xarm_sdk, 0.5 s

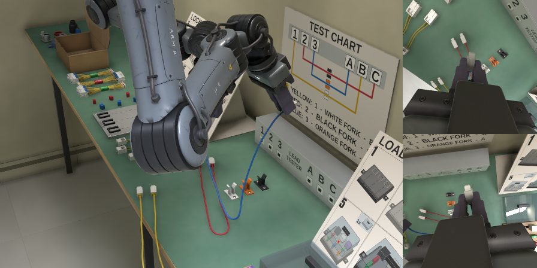R 377 -151 292, 49 2 -87, 15 -99 7, 14. L 295 60 192, 17 13 -98, 65 -76 1, 14. Base. Camera -166 -1064 829, 31 81 -50, 93 -36 0
right.set_servo_cartesian([376.8, -151.4, 292.4, 175.7, -29.3, 10.6])
right.set_gripper_position(127)
left.set_servo_cartesian([295.3, 60.2, 192.4, 179.6, -12.5, 40.5])
left.set_gripper_position(126)
base.move(0.0, 0.0, 0.0)

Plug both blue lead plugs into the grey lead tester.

right.set_servo_cartesian([422.9, -153.8, 305.6, 177.5, -34.5, 6.7])
right.set_gripper_position(0)
left.set_servo_cartesian([357.1, 81.2, 269.8, 179.9, -26.2, 24.8])
left.set_gripper_position(0)
